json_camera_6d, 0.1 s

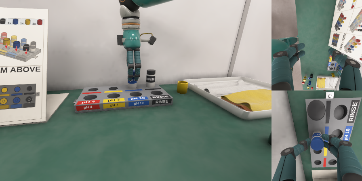R -14 -56 467, 1 94 34, 21 34 -92, 26, tips 0 -23 145, 12 21 146, -12 21 146. L -299 -184 57, -1 94 34, -20 -34 92, 64, tips 0 41 145, 12 -40 147, -12 -40 147. Base. Head -12 20. Camera 998, 0 -94 -34
{"right": {"position": [-0.014, -0.056, 0.467], "rotation": [0.978, -0.078, 0.192, 0.207, 0.335, -0.919], "gripper": 0.026, "thumb": [0.000, -0.023, 0.145], "index": [0.012, 0.021, 0.146], "middle": [-0.012, 0.021, 0.146]}, "left": {"position": [-0.299, -0.184, 0.057], "rotation": [-0.980, 0.061, -0.187, -0.197, -0.336, 0.921], "gripper": 0.064, "thumb": [0.000, 0.041, 0.145], "index": [0.012, -0.040, 0.147], "middle": [-0.012, -0.040, 0.147]}, "base": [0.000, 0.000, 0.000], "head": [-0.210, 0.350]}

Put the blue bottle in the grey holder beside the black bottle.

{"right": {"position": [-0.014, -0.063, 0.465], "rotation": [0.978, -0.078, 0.192, 0.207, 0.335, -0.919], "gripper": 0.032, "thumb": [0.000, -0.026, 0.145], "index": [0.012, 0.025, 0.146], "middle": [-0.012, 0.025, 0.146]}, "left": {"position": [-0.299, -0.184, 0.057], "rotation": [-0.980, 0.061, -0.187, -0.197, -0.337, 0.921], "gripper": 0.065, "thumb": [0.000, 0.041, 0.145], "index": [0.012, -0.041, 0.147], "middle": [-0.012, -0.041, 0.147]}, "base": [0.000, 0.000, 0.000], "head": [-0.210, 0.350]}
